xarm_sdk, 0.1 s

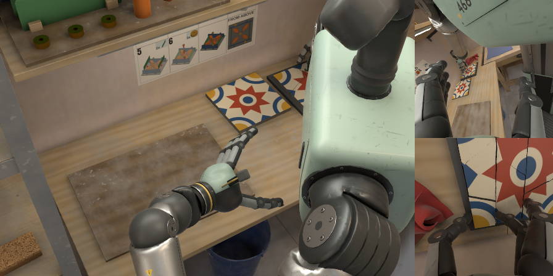R 35 -814 40, 9 9 -99, 80 59 13, 43, tips 0 -32 145, 23 77 145, 0 29 147, -23 78 145. L 203 -27 371, -63 -74 -25, -53 64 -56, 126, tips 0 76 145, 23 -74 147, 0 -74 147, -23 -74 147. Camera 207 641 1190, 10 -66 -74, -99 -16 0
right.set_servo_cartesian([34.6, -813.9, 39.9, 172.4, -1.2, 126.4])
right.set_gripper_position(290)
right.move_thumb(0.0, -32.2, 144.8)
right.move_index(23.0, 77.2, 144.9)
right.move_middle(0.0, 28.6, 146.7)
right.move_ring(-23.0, 77.7, 144.9)
left.set_servo_cartesian([203.2, -27.5, 370.7, -114.3, -52.4, 159.3])
left.set_gripper_position(850)
left.move_thumb(0.0, 75.7, 144.9)
left.move_index(23.0, -74.1, 146.5)
left.move_middle(0.0, -74.1, 146.5)
left.move_ring(-23.0, -74.1, 146.5)

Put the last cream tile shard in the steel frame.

right.set_servo_cartesian([34.2, -813.2, 41.6, 172.4, -1.2, 126.4])
right.set_gripper_position(307)
right.move_thumb(0.0, -34.2, 144.8)
right.move_index(23.0, 82.2, 142.4)
right.move_middle(0.0, 30.7, 146.7)
right.move_ring(-23.0, 82.1, 142.4)
left.set_servo_cartesian([203.3, -27.2, 370.7, -114.1, -52.3, 159.1])
